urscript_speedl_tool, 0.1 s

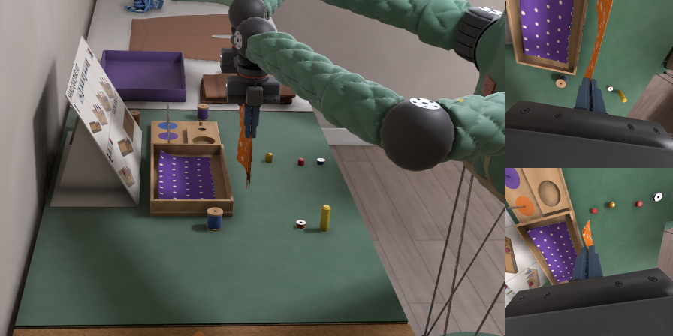R 19 707 1866, 0 100 0, 99 0 11, 2. L 37 707 1677, 0 100 0, 99 0 11, 2. Camera 891, 3 43 90, 100 -6 0

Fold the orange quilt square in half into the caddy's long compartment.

speedl(in_tool([0.019, -0.101, 0.036, 0.00, 0.00, 0.00]), a=5) # right
rq_move(253) # right
speedl(in_tool([0.017, -0.098, 0.042, 0.01, -0.06, -0.01]), a=5) # left
rq_move(253) # left
